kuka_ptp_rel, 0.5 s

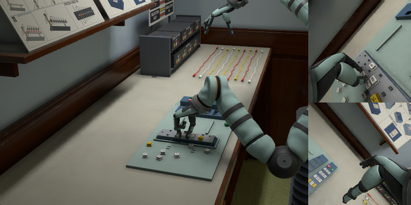R joints 127 70 -81 113 -123 98 -138, 517 -135 1095, 0 0 -100, 100 0 0, 81, tips 13 -10 103, 18 89 104, 3 90 105. L joints 37 34 -2 114 65 -115 60, 560 264 841, 3 0 -100, -100 3 -3, 4, tips 13 -27 104, 13 -50 106, 6 -37 56. Torso joints 162. Base. Camera 284 1442 1429, 28 -89 -37, -96 -30 -2

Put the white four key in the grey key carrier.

R: PTP_REL {A1 0.03, A2 0.03, A3 0.01, A4 0.07, A5 0.00, A6 0.03, A7 0.03}
L: PTP_REL {A1 2.37, A2 1.51, A3 1.35, A4 -0.22, A5 4.62, A6 -3.17, A7 0.87}
L: GRIP(11.6)
L: SET_thumb({thumb_x -0.2, thumb_y 6.0, thumb_z 0.6})
L: SET_index({index_x -1.1, index_y -7.3, index_z 0.6})
L: SET_middle({middle_x 0.0, middle_y -0.1, middle_z 1.0})
